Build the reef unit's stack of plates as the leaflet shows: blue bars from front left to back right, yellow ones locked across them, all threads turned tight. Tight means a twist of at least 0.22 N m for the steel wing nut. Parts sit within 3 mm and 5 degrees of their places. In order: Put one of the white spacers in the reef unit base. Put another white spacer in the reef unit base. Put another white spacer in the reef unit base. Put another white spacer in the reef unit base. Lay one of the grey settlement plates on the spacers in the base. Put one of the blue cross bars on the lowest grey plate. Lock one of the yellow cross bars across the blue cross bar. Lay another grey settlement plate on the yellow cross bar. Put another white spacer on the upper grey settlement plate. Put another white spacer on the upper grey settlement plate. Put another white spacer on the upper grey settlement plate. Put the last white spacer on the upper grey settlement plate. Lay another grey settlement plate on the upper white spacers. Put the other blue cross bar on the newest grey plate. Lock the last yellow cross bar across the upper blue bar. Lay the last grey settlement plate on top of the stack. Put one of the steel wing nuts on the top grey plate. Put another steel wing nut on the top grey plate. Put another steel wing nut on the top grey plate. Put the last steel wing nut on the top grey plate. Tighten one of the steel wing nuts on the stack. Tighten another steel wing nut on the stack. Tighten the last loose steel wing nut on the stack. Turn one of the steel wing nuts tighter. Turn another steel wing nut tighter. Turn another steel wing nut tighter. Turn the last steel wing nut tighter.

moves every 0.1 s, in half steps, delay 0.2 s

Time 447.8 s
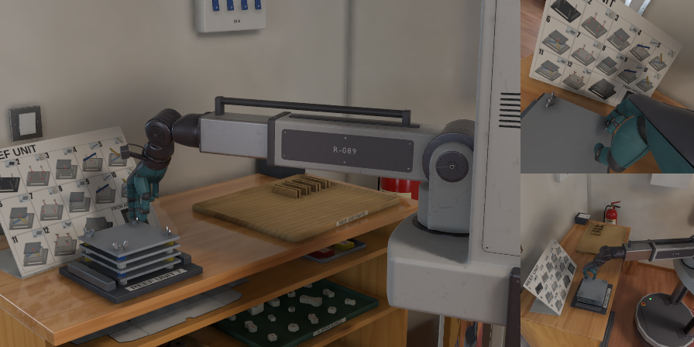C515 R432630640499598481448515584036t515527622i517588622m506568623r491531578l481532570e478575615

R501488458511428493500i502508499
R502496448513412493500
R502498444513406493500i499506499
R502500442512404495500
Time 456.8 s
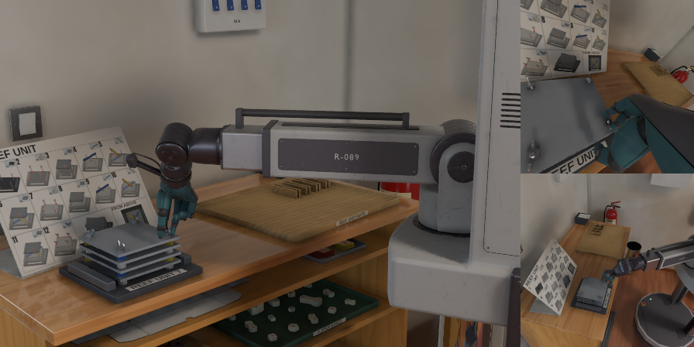C515 R449632617481597486505515599041t515527622i526593622m503572623r491531578l481532570e488577588

R514494507500446496500i490500499
R508484503i497491502
R498470500500494500500i503491503
R486460503502488500500i509490503
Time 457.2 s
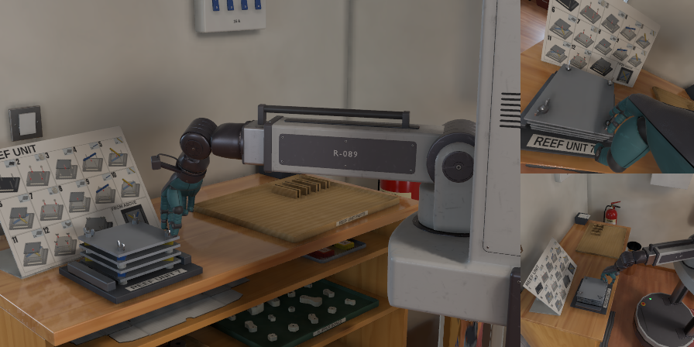C515 R453632618494598480460515590043t515527622i516602619m506568623r491531578l481532570e499577595

R451468508504466496500i507490502
R415486512507444492500i502498500
R397496514507432490500i498503499
R393502514509428493500i498503500
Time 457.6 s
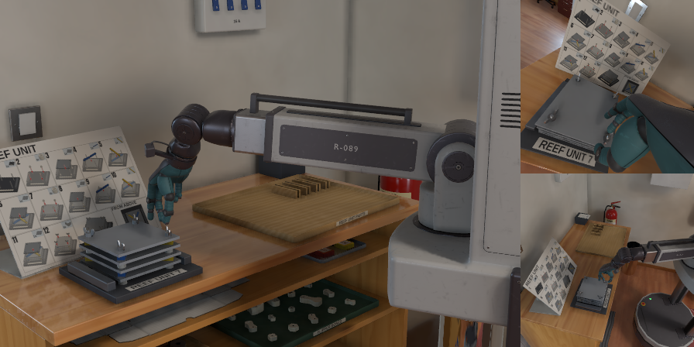C515 R445624619500598482443515581037t515527622i524588623m506568623r491531578l481532570e495571597

R397508512510430495500
R405512511510434497500i499501500
R429514507506452498500
R454514505504468498500
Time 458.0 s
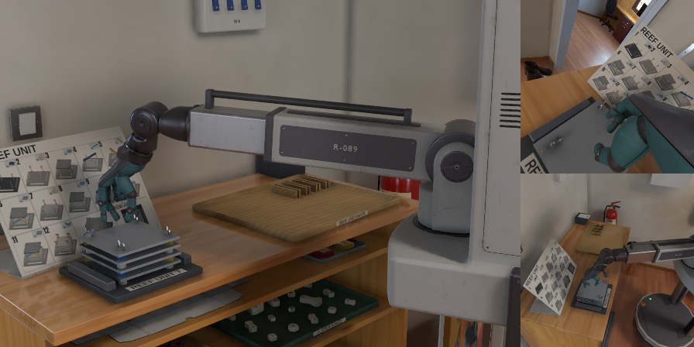C515 R425625622513599491413516548038t515527622i522592622m506568623r491531578l481532570e472570606

R480510502502484500500i500501500
R496504502
hold
hold
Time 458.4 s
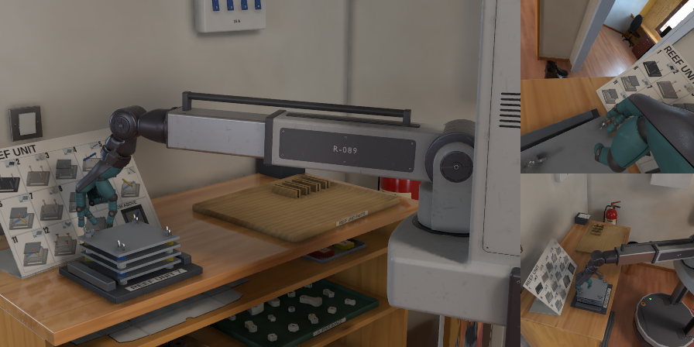C515 R413628623516599498404516524039t515527622i521593622m506568623r491531578l481532570e461571611

R504508502500498500500
R506516502500496502500
R504520502
R502518500498504500500
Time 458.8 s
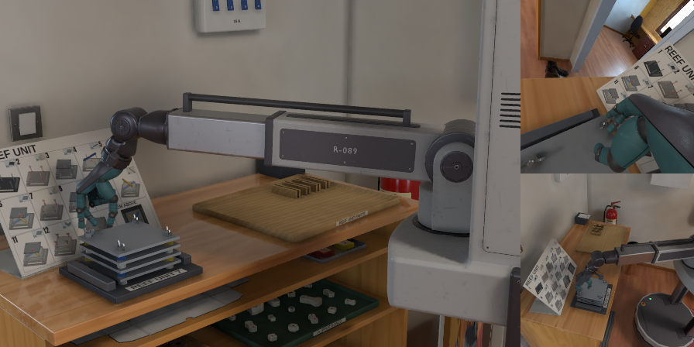C515 R413629623516599498404516523039t515527622i521593622m506568623r491531578l481532570e461572611

R500512496494528502500
R499504490490552503500
R499500488486562505500
R497500490483566507500
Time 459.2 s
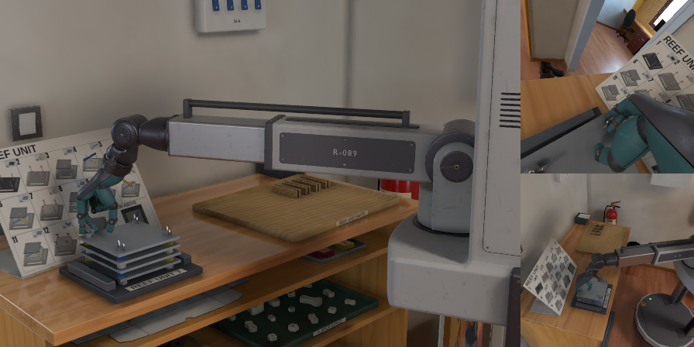C515 R413632623514599493408516535039t515527622i521593622m506568623r491531578l481532570e461575610

R495500492485566509500
R495500492485566511500i498500500
R495500492485566513500i494502499
R492500493487562513500i491504499
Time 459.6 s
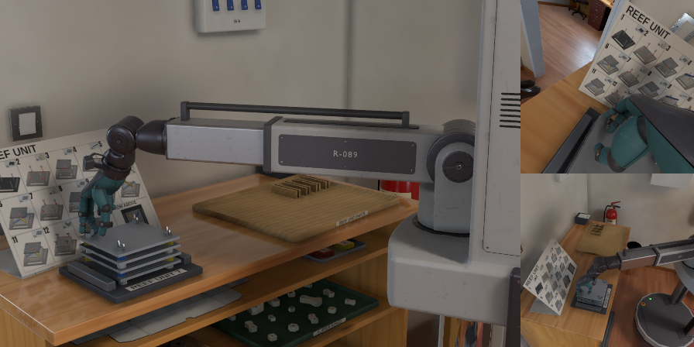C515 R411632620501598478434517573038t515527622i525592622m505568623r491531578l481532570e461576604

R494502496491540507500i491506498
Ri491508498
Ri491510497
Ri491511497
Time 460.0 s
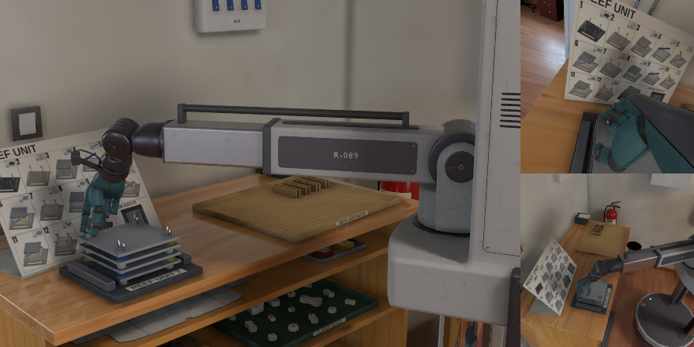C515 R409632618486595473461520590039t515527622i528590623m503570622r491531578l481532570e459576600

R502502502500498502500i491512496
R506502504504472496500i491512496
R509502509511442491500
R511502511515428489500i491502499
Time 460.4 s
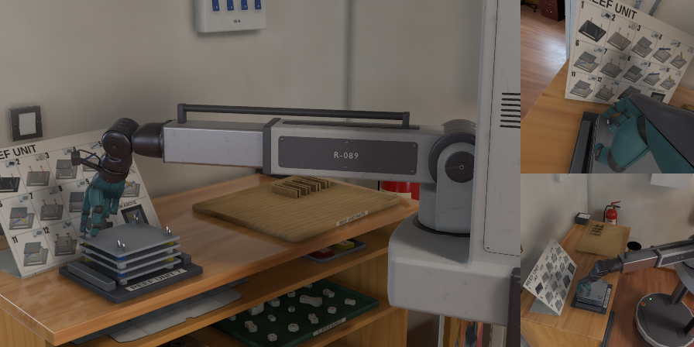C515 R410632618489596474457519588039t515527622i527591622m503571622r491531578l481532570e459576600

R511500513517432491500i491492501
R507494511510458495500i492492501
R506486504502486498500i494492501
R506476502i497492501
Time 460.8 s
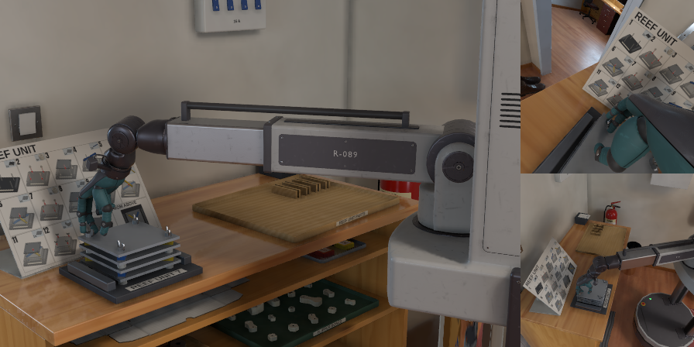C515 R412632620506598482424516563039t515527622i520593621m506568623r491531578l481532570e461576605

R506468502i500492501
R506468504i503493501
R504472502i505500500
R502486500i503507499
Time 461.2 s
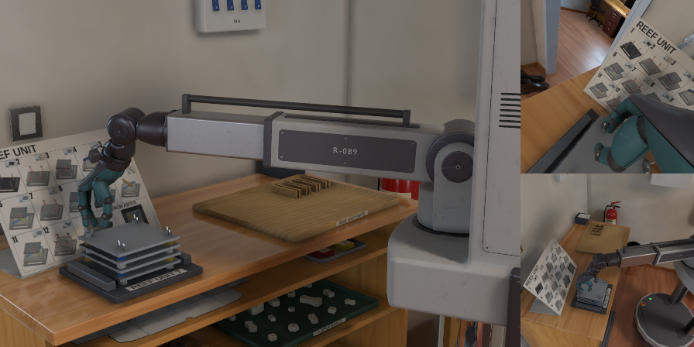C515 R412627621508598483420517558034t515527622i518584623m506568623r491531578l481532570e461572606

Ri501509499
Ri500505499
Ri500502500
R506498502t500493500i502485501m500507500
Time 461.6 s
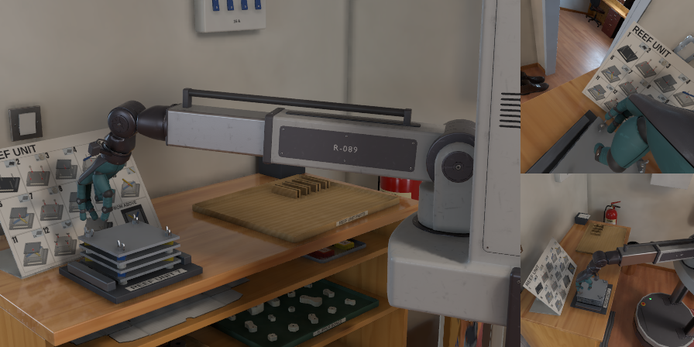C515 R412624621508598483420517558037t515527622i521589622m506568623r491531578l481532570e461569606

R517490511502498500500t500489500i502488501m500511500
R535480521504498502500t500487500i502495500m500513500
R556472534506498502500t500488500i501506500m500512500
R573468544506498502500t500488500i500510500m500511500
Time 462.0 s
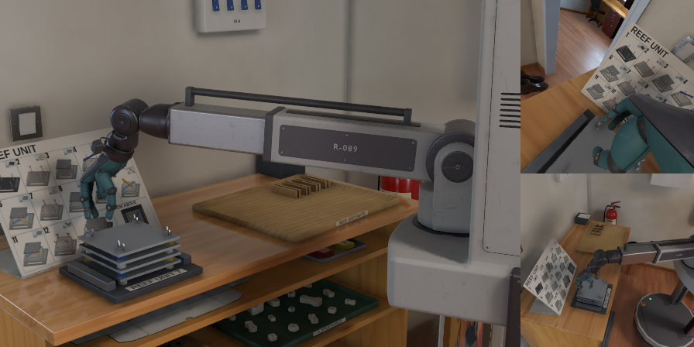C515 R415623622508598485420516558044t515519622i523579623m506576623r491531578l481532570e463568607

R582468550506498502500t500488500i500510499m500511500
R584468552508498505500t500489500i500510498m500511500
R586468555508498505500t500489500i500510498m500511500
R586472555508498503500t500489500i500510497m500511500
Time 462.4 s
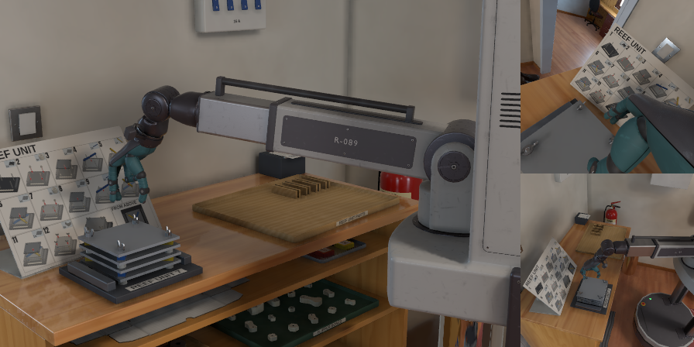C515 R430616632506599489419511557071t515504622i524591623m506591623r491531578l481532570e477564612

R584474554508498503500t500490500i500508498m500509500
R584478554508498503500
R584480552508496503500
R578484550508498503500
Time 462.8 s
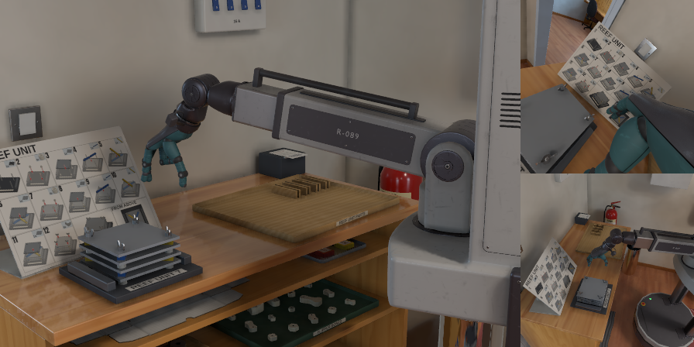C515 R446610643503600494418506557093t515493622i524601620m506602623r491531578l481532570e496560619

R559488537506498502500
R542492525504498500500
R521496514502500500500
hold
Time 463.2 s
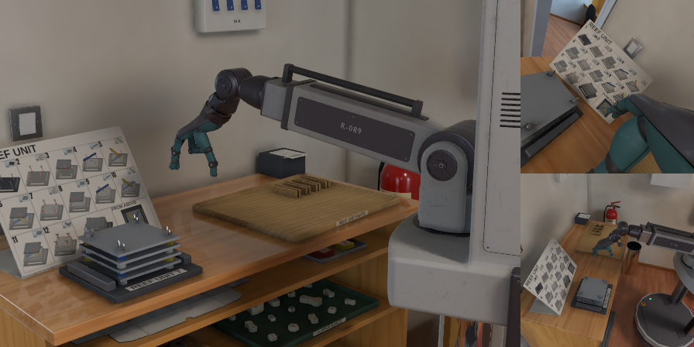C515 R463606654500600500416501555093t515490622i524603619m506605623r491531578l481532570e512559625

hold
hold
hold
hold
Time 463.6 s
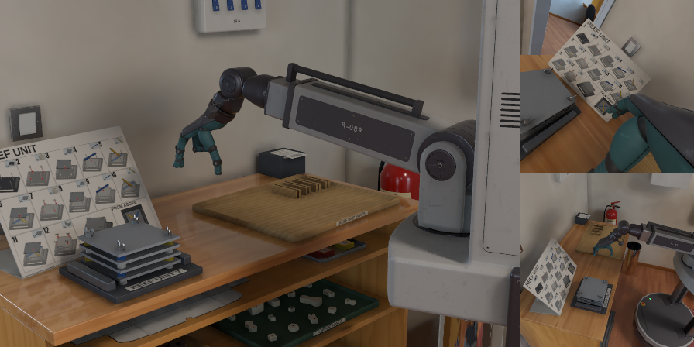C515 R464606655500600500416500555093t515490622i524603619m506605623r491531578l481532570e514558626

hold
hold
hold
hold
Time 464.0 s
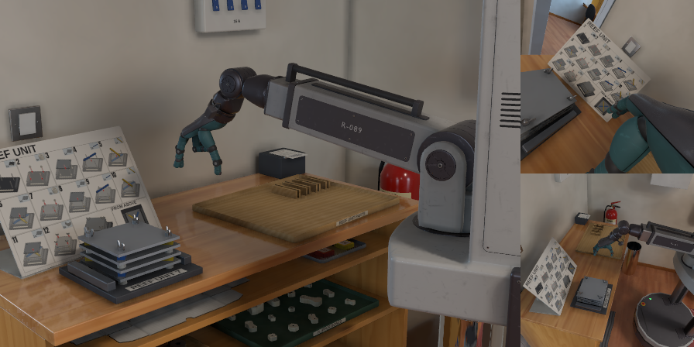C515 R464606655501600500416500555093t515490622i524603619m506605623r491531578l481532570e514558626

hold
hold
hold
hold
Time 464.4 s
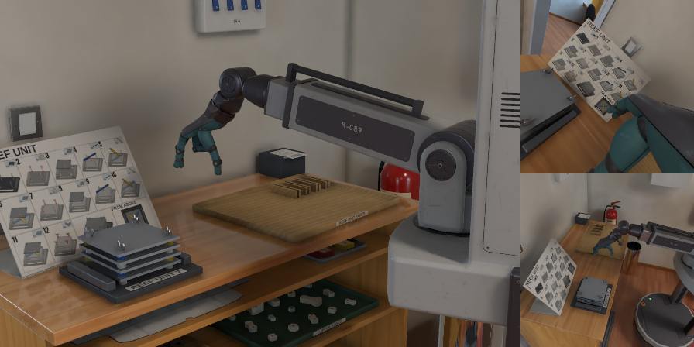C515 R464606655501600500416500555093t515490622i524603619m506605623r491531578l481532570e514558626

done
